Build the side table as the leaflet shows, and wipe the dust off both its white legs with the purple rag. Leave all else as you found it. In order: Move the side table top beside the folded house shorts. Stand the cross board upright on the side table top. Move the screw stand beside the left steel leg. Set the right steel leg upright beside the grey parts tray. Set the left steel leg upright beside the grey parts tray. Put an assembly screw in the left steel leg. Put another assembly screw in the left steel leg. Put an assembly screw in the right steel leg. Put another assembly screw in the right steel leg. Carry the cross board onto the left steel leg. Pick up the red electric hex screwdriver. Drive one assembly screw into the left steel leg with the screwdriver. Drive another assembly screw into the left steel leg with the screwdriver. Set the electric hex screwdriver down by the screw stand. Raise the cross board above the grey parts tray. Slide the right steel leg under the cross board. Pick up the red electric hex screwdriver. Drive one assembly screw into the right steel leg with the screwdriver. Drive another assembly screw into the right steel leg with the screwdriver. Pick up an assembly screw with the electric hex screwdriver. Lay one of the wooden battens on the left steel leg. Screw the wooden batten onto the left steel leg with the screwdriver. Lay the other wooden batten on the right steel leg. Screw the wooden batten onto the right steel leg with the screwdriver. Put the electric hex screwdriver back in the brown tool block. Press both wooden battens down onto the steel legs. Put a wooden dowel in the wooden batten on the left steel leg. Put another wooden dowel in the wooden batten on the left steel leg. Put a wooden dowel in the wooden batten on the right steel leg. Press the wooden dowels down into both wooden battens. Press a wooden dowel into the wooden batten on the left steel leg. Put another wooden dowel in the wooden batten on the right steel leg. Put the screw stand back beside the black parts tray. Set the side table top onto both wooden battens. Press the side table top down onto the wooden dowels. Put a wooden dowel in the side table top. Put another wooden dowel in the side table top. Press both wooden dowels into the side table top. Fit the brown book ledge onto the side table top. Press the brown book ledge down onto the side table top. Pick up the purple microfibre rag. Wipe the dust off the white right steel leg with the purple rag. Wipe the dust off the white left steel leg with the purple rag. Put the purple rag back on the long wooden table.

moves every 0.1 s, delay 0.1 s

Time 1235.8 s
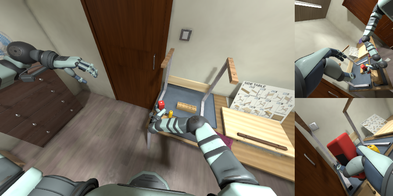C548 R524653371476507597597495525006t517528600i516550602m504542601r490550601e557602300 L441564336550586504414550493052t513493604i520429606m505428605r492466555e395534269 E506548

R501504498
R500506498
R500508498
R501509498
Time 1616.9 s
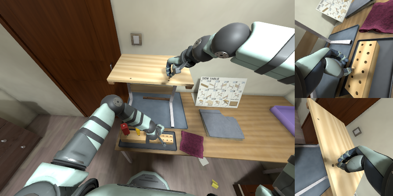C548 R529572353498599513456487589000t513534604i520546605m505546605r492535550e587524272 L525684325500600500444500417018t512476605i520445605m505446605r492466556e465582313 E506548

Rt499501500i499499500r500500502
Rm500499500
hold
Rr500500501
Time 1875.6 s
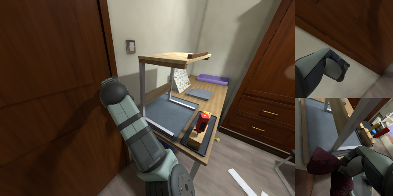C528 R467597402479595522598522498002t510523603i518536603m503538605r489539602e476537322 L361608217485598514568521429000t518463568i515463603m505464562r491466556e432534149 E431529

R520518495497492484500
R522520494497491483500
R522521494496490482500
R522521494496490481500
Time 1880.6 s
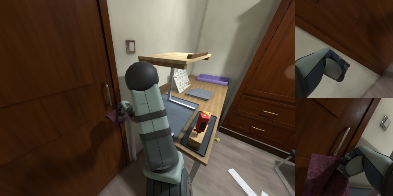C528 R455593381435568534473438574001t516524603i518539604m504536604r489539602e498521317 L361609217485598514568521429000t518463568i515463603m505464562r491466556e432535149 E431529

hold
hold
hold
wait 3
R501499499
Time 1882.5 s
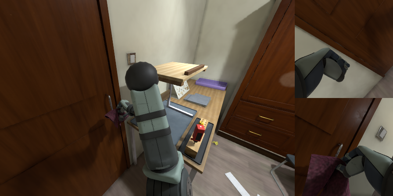C528 R455592381433568532472438573001t516524603i518539604m504536604r489539602e498523318 L361608217485598514568521429000t518463568i515463603m505464562r491466556e432535149 E431529

R501499499
hold
hold
L501499499
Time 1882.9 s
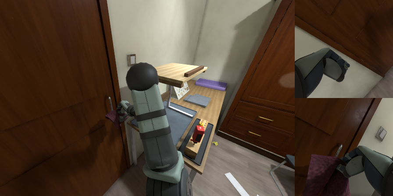C528 R455593381434568532472438573001t516524603i518539604m504536604r489539602e499522319 L361609217485598514568521429000t518463568i515463603m505464562r491466556e432534149 E431529

hold
hold
hold
B494503500
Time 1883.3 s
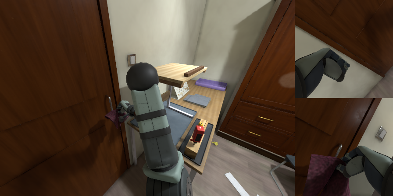C528 R455592381433568532472438573001t516524603i518539604m504536604r489539602e499522319 L361609217485598514568521429000t518463568i515463603m505464562r491466556e432534149 E431529

B481509499
B468516498
B458522498
B454524498
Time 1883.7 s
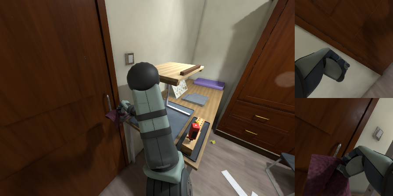C528 R456592380433568531472438573001t516524603i518539604m504536604r489539602e500522317 L362608217485598514568520429000t518463568i515463603m505464562r491466556e433534148 E431529

B456522498
B465517498
B478511499
B492503500
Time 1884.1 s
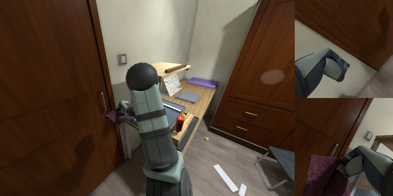C528 R454592381433567532472438573001t516524603i518539604m504536604r489539602e497522320 L360608218485598515568521430000t518463568i515463603m505464562r491466556e430535151 E431529

B497495499
B495488498
B490482497
B485475496
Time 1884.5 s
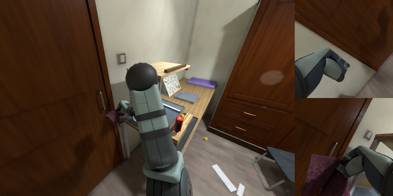C528 R455593381434568532471438573001t516524603i518539604m504536604r489539602e499522318 L361609218486598514568520429000t518463568i515463603m505464562r491466556e432534149 E431529

B481468495
B478462494
B475457493
B472452492
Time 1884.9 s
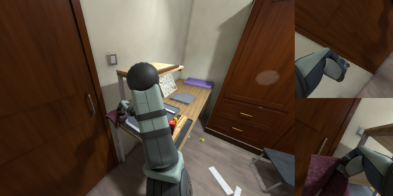C528 R455592381434568532472438573001t516524603i518539604m504536604r489539602e497522318 L361609218485598515568521429000t518463568i515463603m505464562r491466556e430534148 E431529

B470448491
B468445491
B466442490
B465440490
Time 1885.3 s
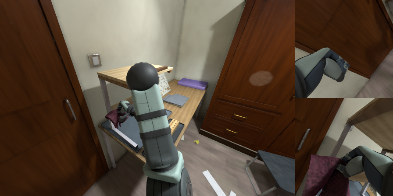C528 R455592381434568532472438573001t516524603i518539604m504536604r489539602e499522319 L361609217485598515568521429000t518463568i515463603m505464562r491466556e432534150 E431529

B465439490
B465439490
B465440490
B466442491
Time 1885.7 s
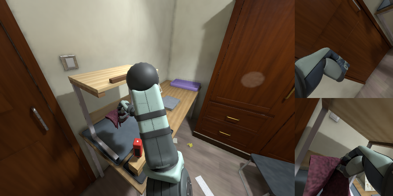C528 R455592381433568531472438573001t515524603i518539604m504536604r489539602e499522318 L361608217485598514568520429000t518463568i515463603m505464562r491466556e432534149 E431529

B467445491
B469448491
B471451492
B474456493
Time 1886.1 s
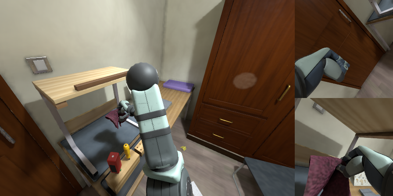C528 R455592381433568531472438573001t515524603i518539604m504536604r489539602e498522318 L361608217485598514568521429000t518463568i515463603m505464562r491466556e431534149 E431529

B478461494
B482467494
B485474495
B488481497
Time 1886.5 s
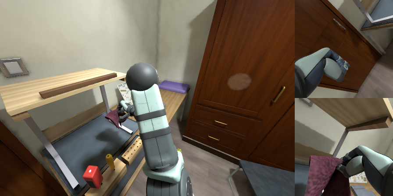C528 R455593380433568531472438573001t515524603i518539604m504536604r489539602e496522317 L361608217485598514568521429000t518463568i515463603m505464562r491466556e430534148 E431529

B492487498
B497494499
B500496500
B501490499
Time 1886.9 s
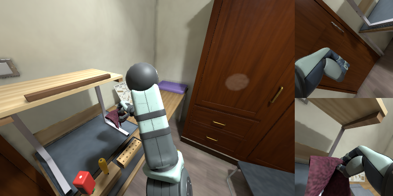C528 R455592381433568531471438573001t515524603i518539604m504536604r489539602e498522319 L361608217485598515568521429000t518463568i515463603m505464562r491466556e431535149 E431529

B500482498
B500473497
B501465496
B501458495
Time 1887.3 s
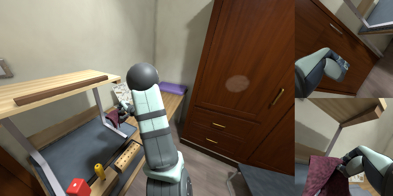C528 R455592381433568532472438573001t515524603i518539604m504536604r489539602e499522320 L361609218485598515568521429000t518463568i515463603m505464562r491466556e432534150 E431529

B501452494
B501447494
B501443493
B501439493
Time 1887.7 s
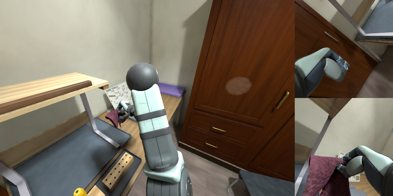C528 R455592381434568532471438573001t515524603i518539604m504536604r489539602e499522319 L361609218486598515568521429000t518463568i515463603m505464562r491466556e432534150 E431529

B502435492
B502433492
B501433492
B501434492
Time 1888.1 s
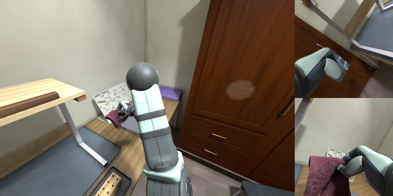C528 R455592381434568531471438573001t515524603i518539604m504536604r489539602e499522318 L361609217485598514568520429000t518463568i515463603m505464562r491466556e432534149 E431529

B502435492
B502438493
B501442494
B501446494
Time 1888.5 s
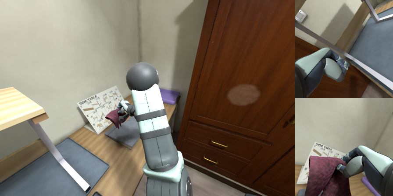C528 R455593381433568531471438573001t515524602i518539604m504536604r489539602e499522318 L361608217485598514568520429000t518463568i515463603m505464562r491466556e432534149 E431529

B501451494
B500457495
B498462496
B497468500
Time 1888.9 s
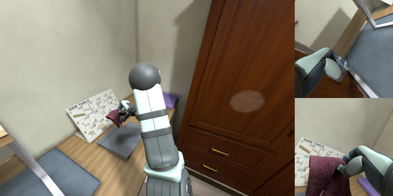C528 R461592382435569532470438573001t515524602i518539604m504536604r489539602e513522323 L367611219487598515568520430000t518463568i515463603m505464562r491466556e445533151 E431529

B497476501
B499487499
R501501497
hold
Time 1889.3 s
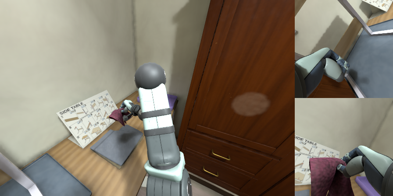C528 R461592381433567531472438573001t515524602i518539604m504536604r489539602e509523321 L367608218484598514568521429000t518463568i515463603m505464562r491466556e440532148 E431529

R500503498
hold
hold
hold
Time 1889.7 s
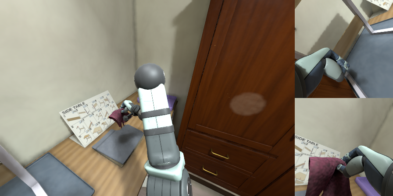C528 R462592383434568532471438573001t515524602i518539604m504536604r489539602e511524326 L368609220485598515568521429000t518463568i515463603m505464562r491466556e442532153 E431529

R506501503
hold
hold
hold
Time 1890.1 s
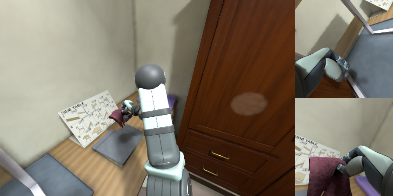C528 R462592383433568532471438573001t515524602i518539604m504536604r489539602e511523325 L367609219485598514568521429000t518463568i515463603m505464562r491466556e442532151 E431529

L503500500
hold
hold
E501501
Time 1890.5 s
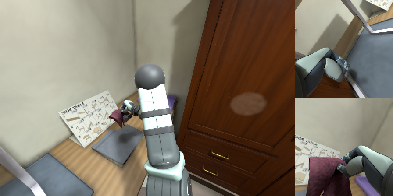C528 R461592383433568532471438573001t515524602i518539604m504536604r489539602e510523325 L367609219485598514568521429000t518463568i515463603m505464562r491466556e441533152 E431529

E513504
E537512
E570521
E603531
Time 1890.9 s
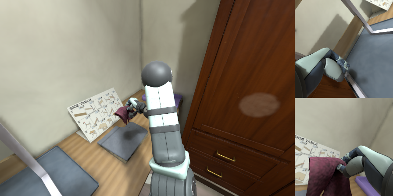C529 R475592386436568537478438575001t515524602i518539604m504536604r489539602e519523324 L367608231487598516561521424000t518463568i515463603m505464562r491466556e435532157 E436530

E628539
E641543
E641543
E629539
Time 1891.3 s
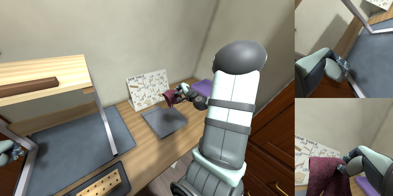C541 R571588374470568567526438574001t515524602i518539604m504536604r489539602e571519298 L393604310498598521505521402000t518463568i515463603m505464562r491466556e405528211 E472541

E605532
E571522
hold
hold
